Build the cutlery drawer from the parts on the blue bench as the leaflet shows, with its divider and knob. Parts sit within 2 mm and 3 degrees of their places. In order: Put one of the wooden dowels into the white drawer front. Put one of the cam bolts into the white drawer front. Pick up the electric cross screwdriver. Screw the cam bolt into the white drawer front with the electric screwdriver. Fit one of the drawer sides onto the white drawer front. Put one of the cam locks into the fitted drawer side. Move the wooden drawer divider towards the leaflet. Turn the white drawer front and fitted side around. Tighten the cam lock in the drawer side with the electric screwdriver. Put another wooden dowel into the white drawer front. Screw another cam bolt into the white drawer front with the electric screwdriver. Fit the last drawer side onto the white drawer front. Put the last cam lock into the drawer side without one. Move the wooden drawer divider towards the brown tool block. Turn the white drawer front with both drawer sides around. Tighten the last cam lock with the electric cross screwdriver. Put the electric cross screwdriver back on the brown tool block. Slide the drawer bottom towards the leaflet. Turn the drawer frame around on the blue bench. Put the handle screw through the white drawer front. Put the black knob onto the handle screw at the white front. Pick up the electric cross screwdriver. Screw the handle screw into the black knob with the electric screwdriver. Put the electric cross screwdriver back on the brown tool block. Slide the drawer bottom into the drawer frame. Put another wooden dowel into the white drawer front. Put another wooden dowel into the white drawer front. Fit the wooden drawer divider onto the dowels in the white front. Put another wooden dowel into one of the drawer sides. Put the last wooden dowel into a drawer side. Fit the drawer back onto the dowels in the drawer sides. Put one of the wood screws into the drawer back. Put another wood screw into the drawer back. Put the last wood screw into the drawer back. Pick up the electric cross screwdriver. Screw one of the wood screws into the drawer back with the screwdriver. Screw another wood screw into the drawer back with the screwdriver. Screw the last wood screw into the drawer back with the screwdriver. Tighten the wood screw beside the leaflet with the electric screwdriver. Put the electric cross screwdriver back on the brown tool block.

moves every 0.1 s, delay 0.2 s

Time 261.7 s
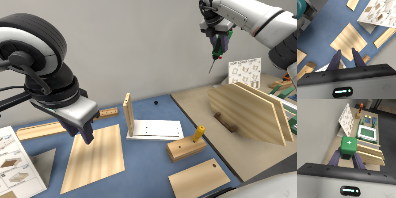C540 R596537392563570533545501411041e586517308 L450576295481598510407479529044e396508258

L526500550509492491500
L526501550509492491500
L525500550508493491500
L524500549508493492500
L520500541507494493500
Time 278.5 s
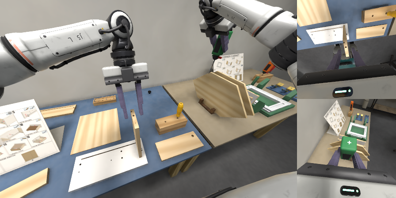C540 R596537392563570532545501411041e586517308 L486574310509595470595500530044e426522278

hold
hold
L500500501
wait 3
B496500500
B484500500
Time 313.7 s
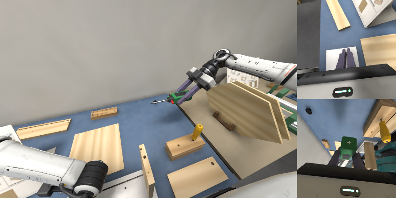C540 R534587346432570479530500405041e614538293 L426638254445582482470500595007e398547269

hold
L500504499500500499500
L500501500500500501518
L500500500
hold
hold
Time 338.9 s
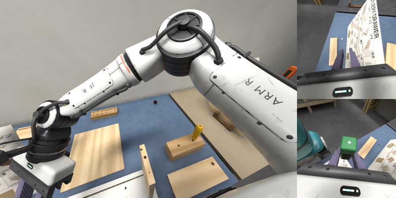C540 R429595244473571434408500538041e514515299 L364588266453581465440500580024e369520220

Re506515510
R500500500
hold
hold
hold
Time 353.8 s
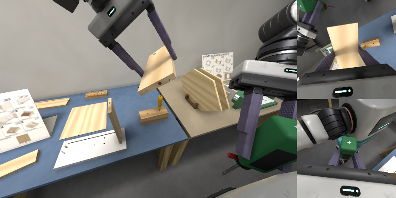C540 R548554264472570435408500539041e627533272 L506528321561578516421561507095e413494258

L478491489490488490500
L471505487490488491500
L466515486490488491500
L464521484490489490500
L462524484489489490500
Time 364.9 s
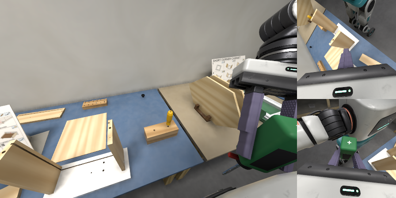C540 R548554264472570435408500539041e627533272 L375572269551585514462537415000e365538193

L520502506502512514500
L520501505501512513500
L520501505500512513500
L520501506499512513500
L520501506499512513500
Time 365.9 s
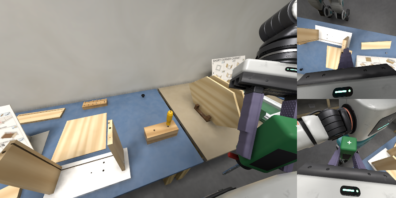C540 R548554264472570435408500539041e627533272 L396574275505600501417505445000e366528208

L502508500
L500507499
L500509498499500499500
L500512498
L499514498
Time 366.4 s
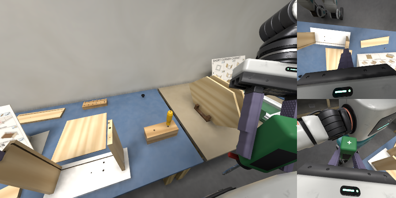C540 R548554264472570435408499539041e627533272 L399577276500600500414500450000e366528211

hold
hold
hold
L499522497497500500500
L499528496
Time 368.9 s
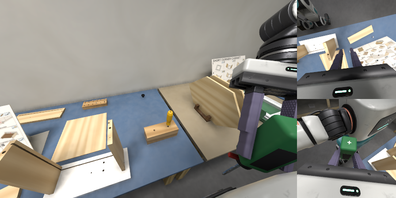C540 R548554264472570435408500539041e627533272 L371568271490599496402490486030e365529205

L460501492496517505500
L462507492496517505500
L465515493495517505500
L469521494495517505500
L472527495495517505500
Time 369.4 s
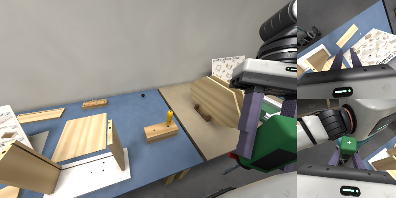C540 R548553264472570435408500539041e627533272 L350570267480598493403482519030e365531201

L474532495494517505500
L475534495494517504500
L475534496494517504500
L475534495494517504500
L475534495493516504500
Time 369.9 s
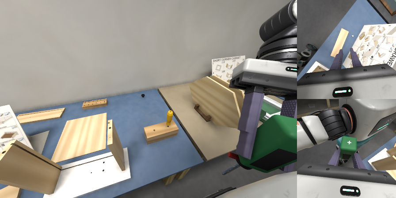C540 R548553264472570435408500539041e627533272 L335587264470595490417479551030e365536197

L475534495493516503500
L475534496493516503500
L475534495493516503500
L475534495492516503500
L475534495492516504500e500501506
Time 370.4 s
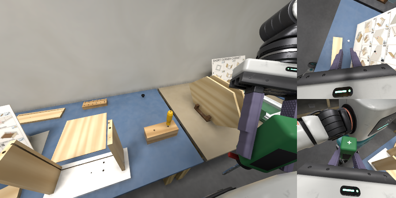C540 R548554264472570435408500539041e627533272 L321606261461591488438484577030e365540197

L475533496492516504500
L475532496492516503500
L475533495491515503500
L479529496492513502500
L484522498494510502500
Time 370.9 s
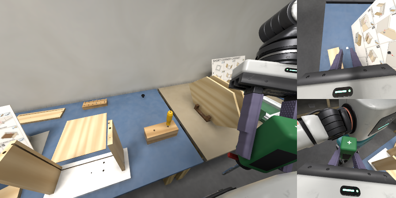C540 R548554264472570435408500539041e627533272 L307625259452586485464496593030e364541202

L491511499
L497503499500502501500
hold
L501500500500500500500
hold
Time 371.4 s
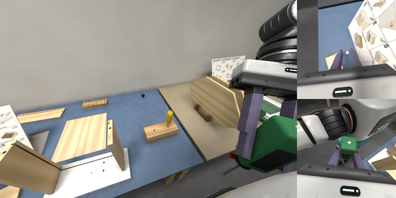C540 R548554264472570435408500539041e627533272 L303631258448585486474500596030e364543205

hold
hold
L498511500
L496521500
L496522499501500499500e501510506
L497519499e500509505
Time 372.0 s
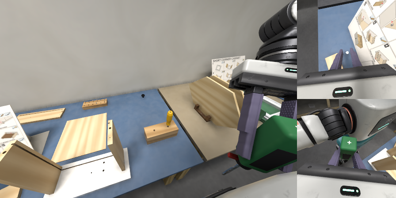C540 R548554264472570435408500539041e627533272 L302634258449585485473501596030e364544208

L498514499e500507506
L499510501
hold
hold
L500500500
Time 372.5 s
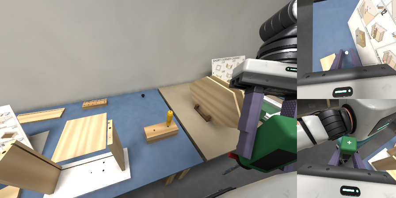C540 R548554264472570435408500539041e627533272 L301642258449585486473500596030e364547210

L500500500500500500470
hold
L500500500
hold
hold
hold
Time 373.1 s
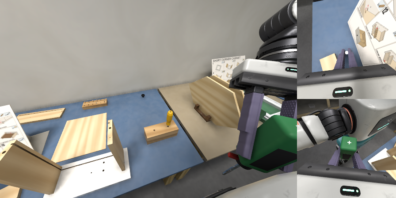C540 R548554264472570435408500539041e627533272 L301642258449585486473500596012e364547210

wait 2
L500494500
L500488500
L500486499
L501487499500500499500
L512489502501499494500
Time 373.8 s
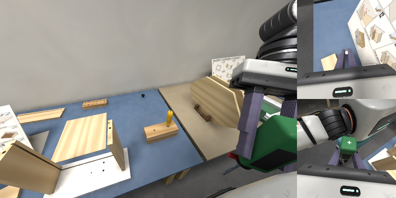C540 R548554264472570435408500539041e627533272 L301638258449585486473500596012e364545207

L524492503502498489500
L532492504503499485500
L535492504503499483500
L536491504503499482500
L537491504504498482500
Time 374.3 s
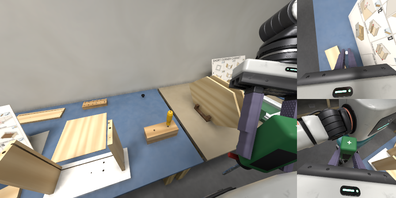C540 R548554264472570435408500539041e627533272 L314633259468594489472501596012e364544202

L537490504504498482500
L536490504503499482500
L536491504503499482500
L536491504503498482500
L537493504503498482500
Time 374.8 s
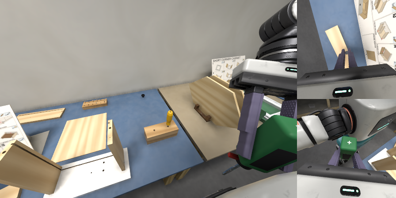C540 R548554264472570435408500539041e627533272 L334628261501600495470505595012e365543198

L536496504504498482500
L536499504504498482500
L535502504503499482500
L535506505503499482500
L536508505503499482500
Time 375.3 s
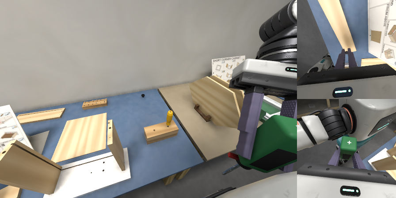C540 R548554264472570435408500539041e627533272 L354626263535594502470509595012e365544198

L535509504504498483500e499502504
L535509504504498483500
L535508504503499482500
L535508503503499482500
L535508504503498483500
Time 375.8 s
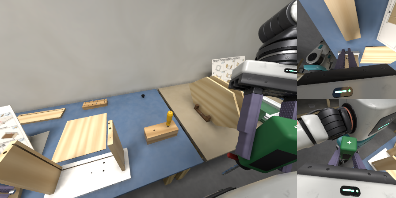C540 R548554264472570435408500539041e627533272 L374631266564577508471514595012e364547202

L533507504503498483500
L530506504503499484500
L524505503503499487500
L514503501502499493500
hold
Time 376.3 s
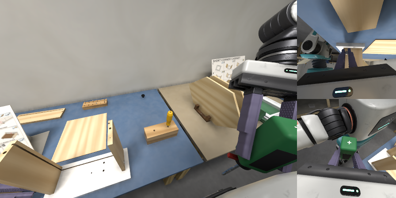C540 R548554264472570435408500539041e628533272 L391635267583554513474517595012e365553207

L500500500
hold
hold
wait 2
L504503505e499500508
L507506509500501499500
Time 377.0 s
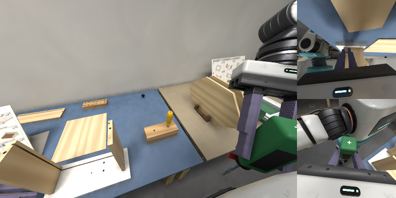C540 R548554264472570435408500539041e627533272 L392635268584552514474517595012e365554207

L507505508
L506503504
L506501501
L505500501
hold
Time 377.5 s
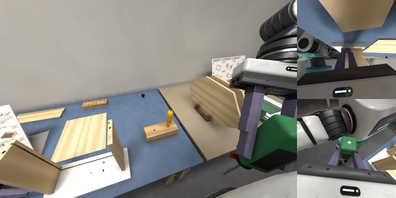C540 R548553264472570435408500539041e627533272 L395636271585552513475518595012e365554210

hold
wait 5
L500501501500500501514
hold
hold
hold
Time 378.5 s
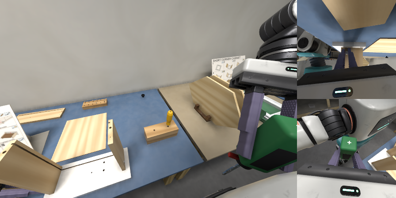C540 R548553264472570435408500539041e627533272 L396636271585552513475518595013e365554210

hold
L500500499
L495499498
L485496496
L476494494500499502540
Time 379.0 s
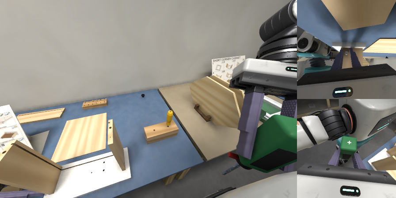C540 R548553264472570435408500539041e627533272 L395636271584552513474517595027e365554210

L470495492499498505540
L464496490498497509540
L457497487498496513540
L452497485498495515540
L451497486498494516531
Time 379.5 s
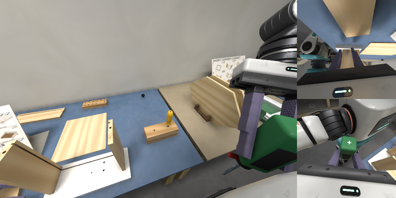C540 R548553264472570435408500539041e627533272 L377634266576563516468515593059e365551205

L451497486498494516500
L451497485498495516500
L451497485498495515500
L452497486498494515500
L458497487498495514500
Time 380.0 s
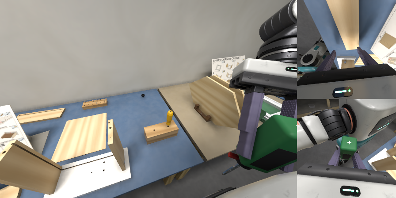C540 R548553264472570435408500539041e627533272 L350632258552583520455507589090e365547197

L468497491498496511500
L479499494499497507500
L491499498
hold
hold
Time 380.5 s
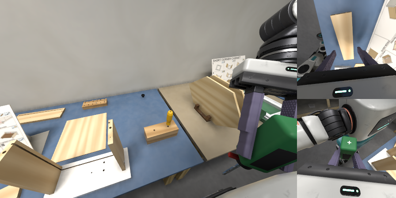C540 R548553264472570435408500539041e627533272 L335631254536591522448500586090e365546193

hold
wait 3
L502511501
L503522502
L503526502e498502510
L502524501
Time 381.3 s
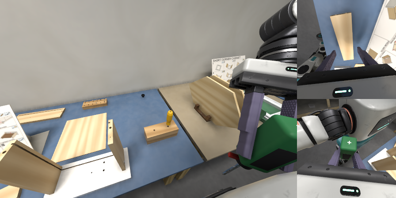C540 R548553264472570435408500539041e627533272 L336634254537591521448501586090e365546195

L502517502
L501512500500500501500
L501506500
L500502500
hold
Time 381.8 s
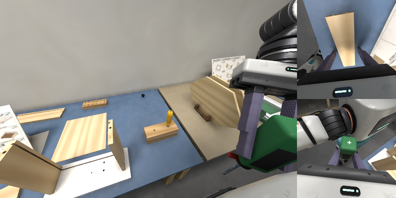C540 R548554264472570435408500539041e627533272 L337644255536591521449500586090e365548199

L500500500500500500460
L500500500500500500460
L500500500500500500460
L500500500500500500460
L500500500500500500490
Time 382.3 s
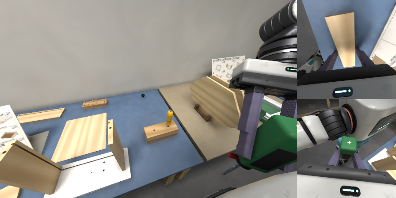C540 R548554264472570435408500539041e627533272 L337644255536591522448500586068e365548199

L500500500500500500490
L500500500500500500490
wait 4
L500490500
L500480500
L501475497
L503474492
L506476482
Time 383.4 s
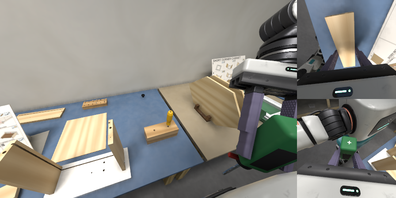C540 R548554264472570435408500539041e627533272 L337638255536591521449500586068e365546194

L509478471
L511478465
L512478464
L510482471e514502470
L507488479e510504480
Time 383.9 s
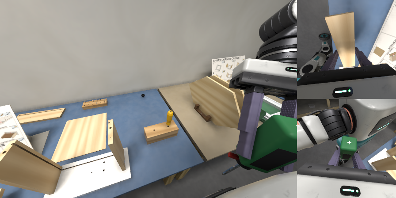C540 R548554264472570435408500539041e627533272 L341626241535591522448500586068e371544174

L504494489
hold
hold
hold
hold
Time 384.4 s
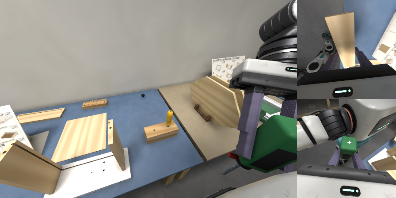C540 R548554264472570435408500539041e627533272 L344621233536591522448500586068e373545169

B508500500
B523500500
B539500500
B550500500
B553500500
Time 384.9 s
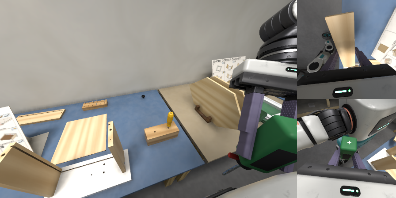C539 R548554264472571435408499539041e627533273 L343621234536591522448499586068e373545170

B549500501
B540500501
B526500500
hold
hold
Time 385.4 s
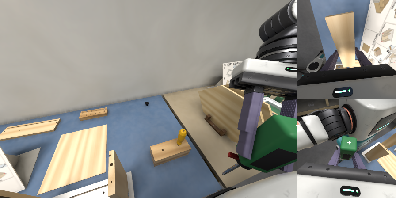C540 R548554264472570434408500539041e627532272 L344621233536591521449500586068e373545169

B500500500
L501498503
L504493515
L511483528500501500500
L520472541500501500500
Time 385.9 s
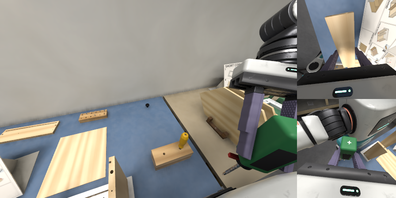C540 R548554264472570435408500539041e628533272 L344621234536591522448500586068e373545169

L530460556500502500500
L541450564500503499500
L553441563500503499500
L562436555501504499500
L566437544501504499500
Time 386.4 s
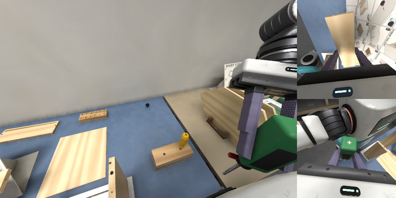C540 R548554264472570435408500539041e627533272 L360600262536591520451501587068e368543183

L564443531500503499500
L556452518500503499500
L544464508
L529477503
L513490501
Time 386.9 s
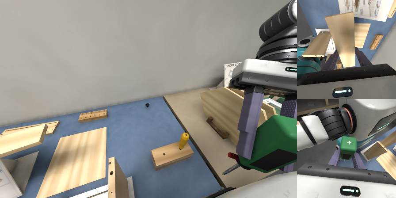C540 R548554264472570435408500539041e627533272 L394570280537591517457500590068e365538200

L503497500500501499500
hold
hold
hold
hold
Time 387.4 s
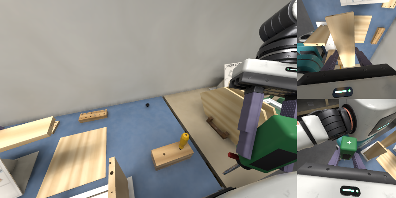C540 R548554264472570435408500539041e627533272 L399566280538591517458501591068e365537201

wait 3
L508507508
L518514516500501500500
L526521522
L531524527501502500500
L534526529
L534526529501502499500
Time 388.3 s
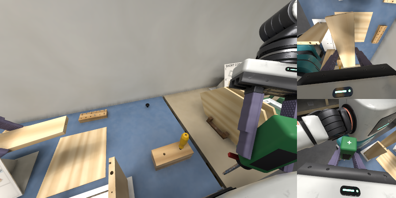C540 R548554264472570435408500539041e627533272 L408573288538591516459501591068e365537210

L534526529e505500532
L533527529501501500500e507500534
L533526529501501500500e509505536
L534526529501502500500e511508537
L534526529501502500500e514508538
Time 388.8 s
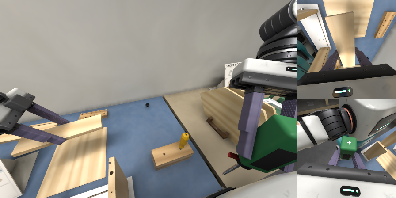C540 R548553264472570435408500539041e627533272 L426588303539591515462501593068e368539229

L533526529e516509537
L533527529501501500500e518509536
L534526530501502500500
L534526530501502500500
L533526529
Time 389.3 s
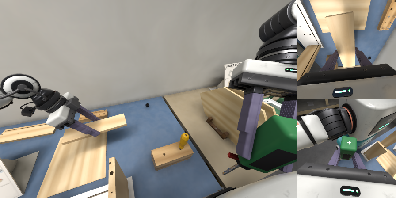C540 R548554264472570435408500539041e627533272 L445604319539591514466500594068e378544249

L533526529501501499500
L533526530501502499500
L533527530501502500500
L533527530
L533526529501501500500
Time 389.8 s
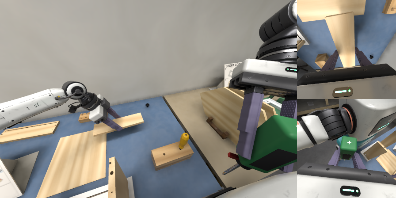C540 R548554264472570435408500539041e627533272 L464618335540591512469501595068e396552267

L532524528501501500500
L526520524502501500500
L519514518
L509507509501500500500
hold
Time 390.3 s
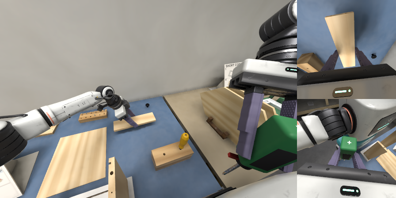C540 R548554264472570435408500539041e627533272 L481632348540591512472500596068e417559277

L499499501
hold
hold
hold
hold
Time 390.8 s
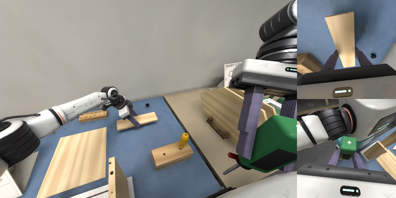C540 R548554264472570435408500539041e627533272 L482633350540591512472500596068e418559277

hold
L501499500
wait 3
L499509500
L499518500
L500522500500501500500
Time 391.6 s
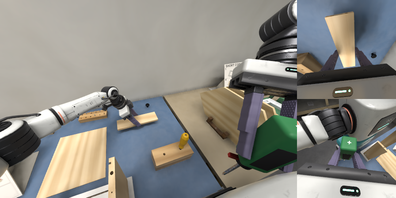C540 R548554264472570435408500539041e627533272 L482634350540591512472500596068e419560277

L500520500
L500515499
L499509500
hold
L500501500
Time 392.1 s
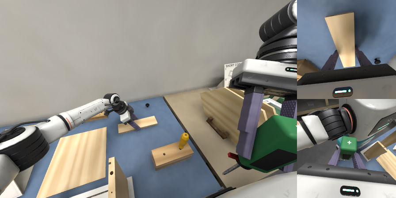C540 R548554264472570435408500539041e627533272 L482644350540591512472500596068e422565277

hold
hold
L500500500500500500520
hold
hold
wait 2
